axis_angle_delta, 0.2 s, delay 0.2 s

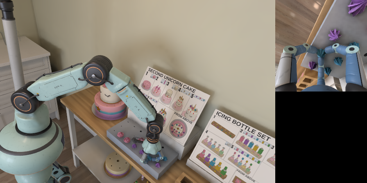R 475 -337 -2, 0 0 -100, 94 34 0, 23, tips 0 -20 131, 17 10 131, -17 10 131. Base. Camera 63 -872 845, 41 73 -54, 89 -44 8

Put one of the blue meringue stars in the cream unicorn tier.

position: 0.0 0.1 3.3; rotation: 0.91 -0.41 0.10 0.1; gripper: 0.8; thumb: 0.0 0.1 0.0; index: -0.3 -0.2 -0.1; middle: 0.3 -0.2 -0.1
base: 0.0 0.0 0.0
